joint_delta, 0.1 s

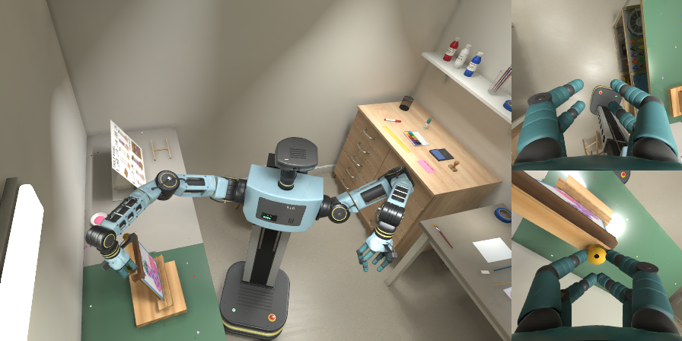R joints -45 122 36 53 126 -99 -79, 473 -523 412, -6 20 -98, 43 89 16, 20, tips 19 -18 130, 19 18 131, -19 6 127, -19 -6 127. L joints 32 131 3 119 -46 87 -50, 340 335 552, 31 0 -95, 26 -96 9, 36, tips 19 26 131, 19 -26 131, -19 -26 131, -19 26 131. Torso joints 795. Base. Camera 1033 -101 1589, -71 -2 -70, -15 98 12

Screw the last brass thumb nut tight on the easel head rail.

R518508462506502503771485t500512496i500482493m500493496r500508496 L500500500500500500500501t500500500i500499500m500500500r500500500 B500500500
